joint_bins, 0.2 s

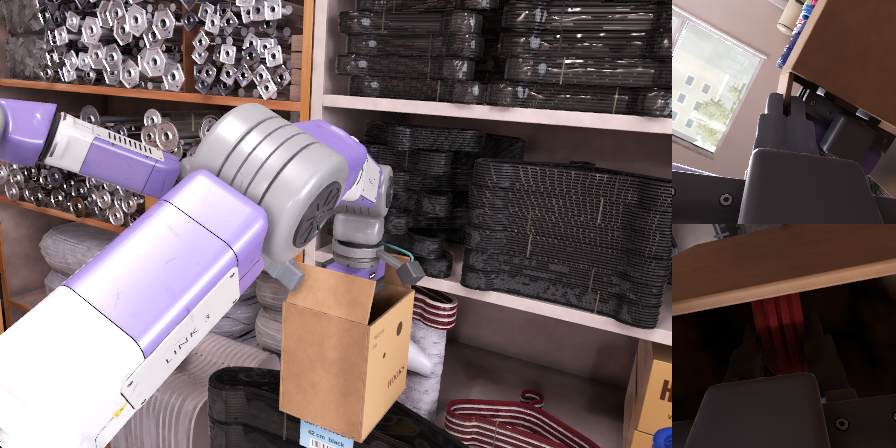R joints -1 47 7 64 -25 73 -75, 578 -167 911, 0 2 -100, 100 -1 0, 31. L joints -1 48 19 76 39 61 97, 517 -110 1014, -13 -91 -40, 95 0 -31, 4. Torso joints 124. Camera -37 -465 1264, 85 46 -25, 49 -87 6

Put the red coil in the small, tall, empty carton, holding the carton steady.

128 128 128 129 128 128 128 117 128 128 128 128 128 128 128 15 128
